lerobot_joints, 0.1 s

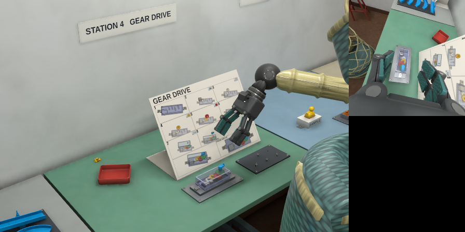R joints 86 37 100 103 118 67 -47, 687 63 175, -22 64 -74, 95 32 0, 70. Torso joints 560. Camera -513 490 900, 87 -18 -46, -21 -98 -3
{"j1.pos": 85.8, "j2.pos": 36.6, "j3.pos": 99.7, "j4.pos": 102.8, "j5.pos": 118.4, "j6.pos": 67.0, "j7.pos": -47.1, "grip.pos": 63, "t1.pos": 560.0}

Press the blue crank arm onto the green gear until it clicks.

{"j1.pos": 86.3, "j2.pos": 37.0, "j3.pos": 100.0, "j4.pos": 102.5, "j5.pos": 119.1, "j6.pos": 67.8, "j7.pos": -47.4, "grip.pos": 63, "t1.pos": 559.9}
